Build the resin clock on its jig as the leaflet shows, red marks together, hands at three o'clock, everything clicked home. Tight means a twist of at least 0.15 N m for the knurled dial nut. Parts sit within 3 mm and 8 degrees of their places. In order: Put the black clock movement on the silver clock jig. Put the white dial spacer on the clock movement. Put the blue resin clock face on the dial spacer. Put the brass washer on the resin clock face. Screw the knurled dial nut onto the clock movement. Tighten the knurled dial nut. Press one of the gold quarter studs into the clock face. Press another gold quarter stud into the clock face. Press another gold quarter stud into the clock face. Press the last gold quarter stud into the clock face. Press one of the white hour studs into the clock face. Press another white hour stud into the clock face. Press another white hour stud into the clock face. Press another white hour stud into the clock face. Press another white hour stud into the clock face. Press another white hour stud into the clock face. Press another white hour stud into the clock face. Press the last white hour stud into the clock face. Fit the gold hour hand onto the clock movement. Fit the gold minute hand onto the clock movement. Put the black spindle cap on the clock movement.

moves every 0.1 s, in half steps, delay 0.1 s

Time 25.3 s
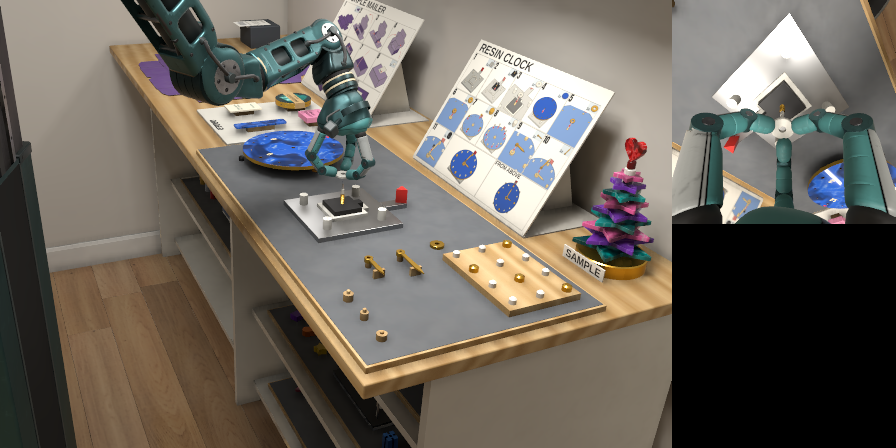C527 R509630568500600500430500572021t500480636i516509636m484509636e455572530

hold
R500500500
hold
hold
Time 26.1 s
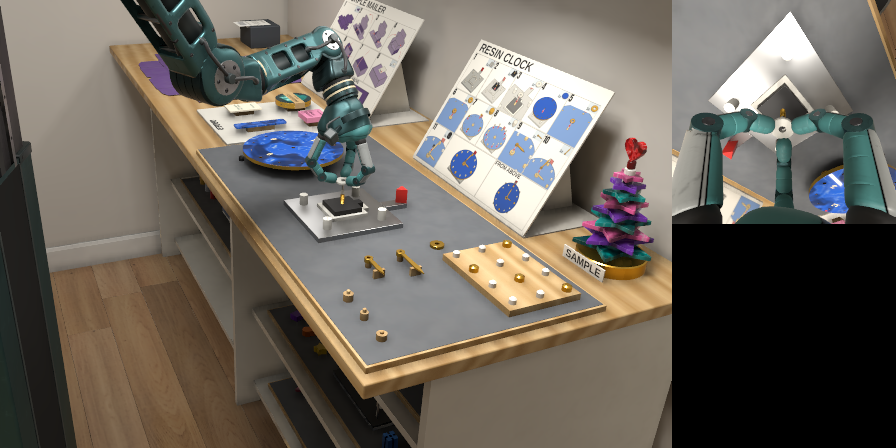C527 R509633568500600500430500572021t500480636i516509636m484509636e455572530

R502530501
R500526500
R498516499m508494494
hold
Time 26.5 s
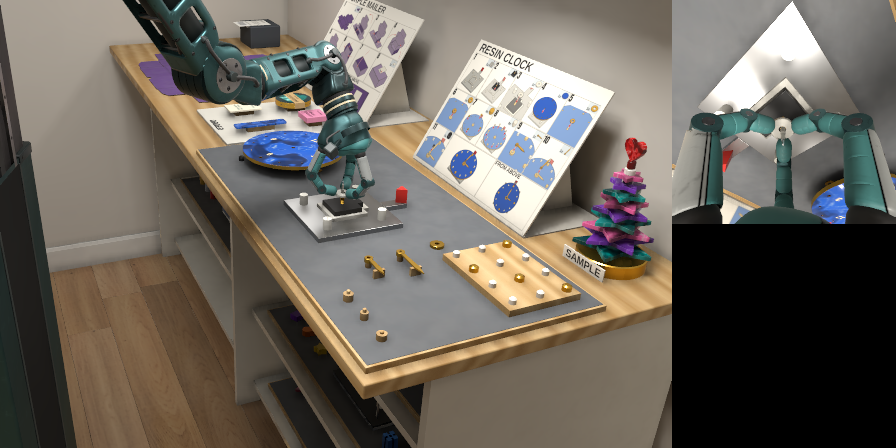C527 R509639569500600500430500572021t500480636i516509636m484509636e456572531

hold
R500500500
R500502500
R503508500
R501514498
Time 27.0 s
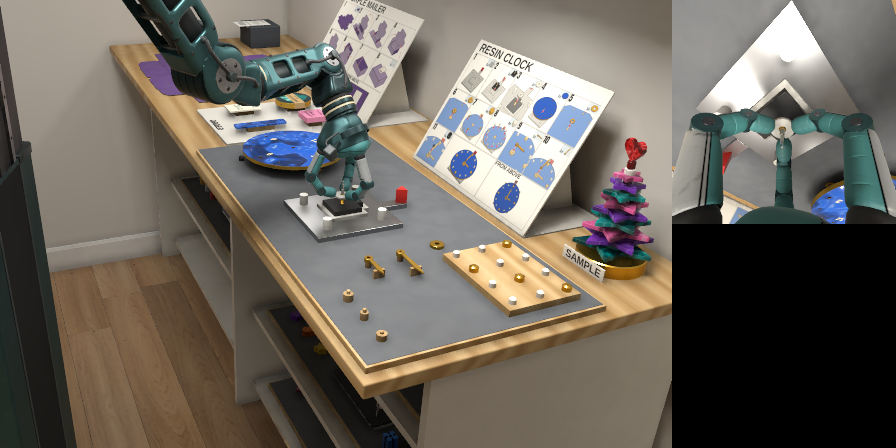C527 R509640568500600500430500572021t500480636i516509636m484509636e456572531

R501518498
R500516500
R500510500
Ri493494494m508494494
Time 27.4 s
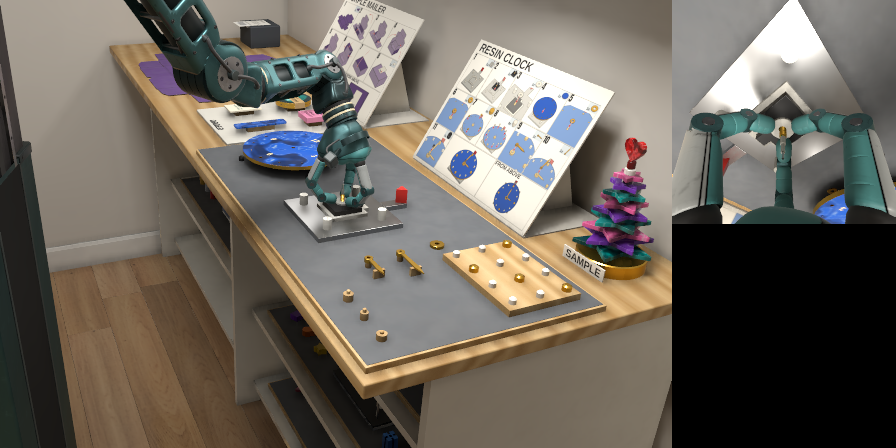C527 R509643568500600500430500572021t500480636i516509636m484509636e456571531

Ri493494494m508494494
Ri493494494m508494494
Rt500504497i494496496m506495495
Rt500501499i498498499m502498499
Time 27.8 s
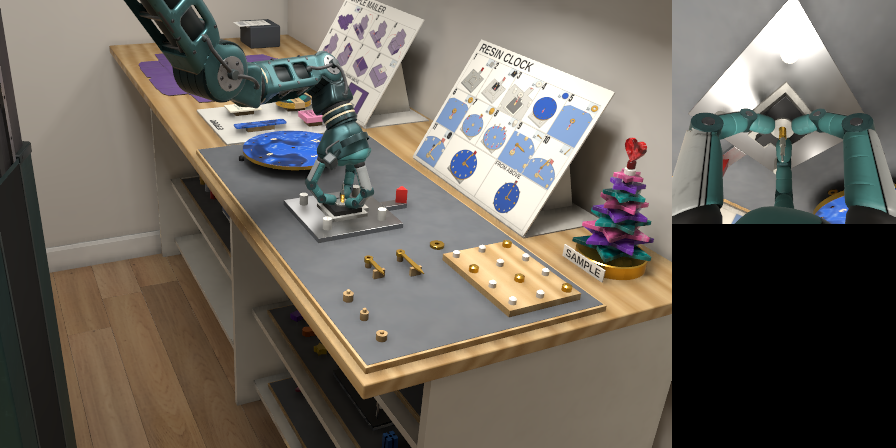C527 R509643568500600500430500572021t500480636i516509636m484509636e456571531

Rt500499500i501500500m499500500
Rt500498500i501501500m499501500
Rt500497500i502501500m498501500
Rt500497500i503502500m497502500
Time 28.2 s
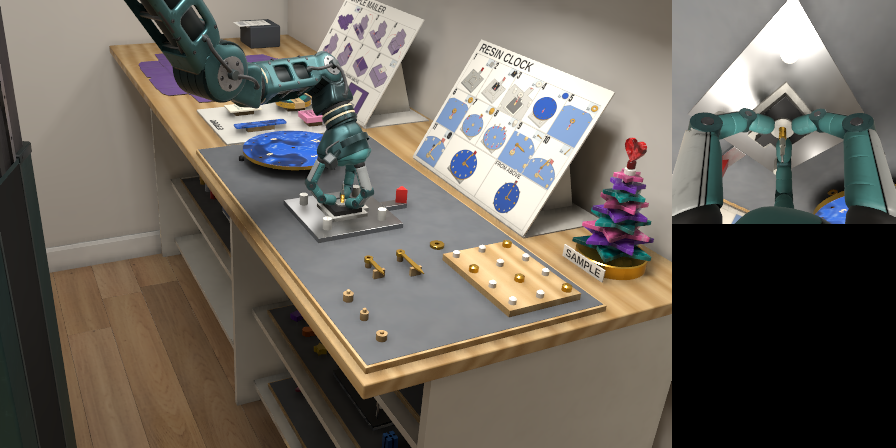C527 R509644568500600500430500572023t500478636i517510636m484509636e456571531

Rt500494500i507504500m493504500
Ri507504500m493504500
hold
hold
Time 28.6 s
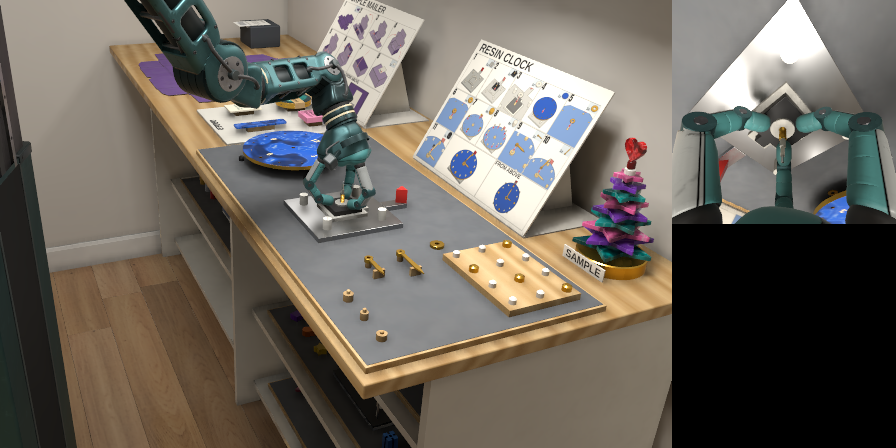C527 R509644568500600500430500572035t500473636i522513636m478513636e456571531

hold
hold
R500496500
R500484500
R500468500
